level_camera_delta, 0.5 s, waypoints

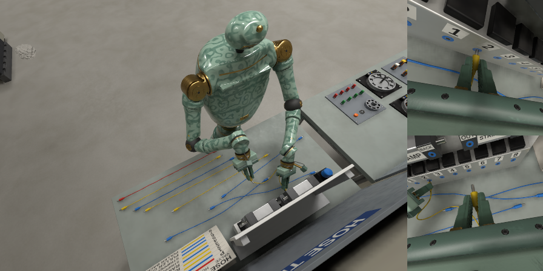R 168 913 287, 28 79 -55, -89 -1 -47, 11. L 378 1067 276, -2 71 -70, -80 -44 -41, 12. Base. Camera 1132, -6 86 50, 100 6 0

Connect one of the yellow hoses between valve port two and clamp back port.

R500500500500500500489 L509500482500500500489 B500500500
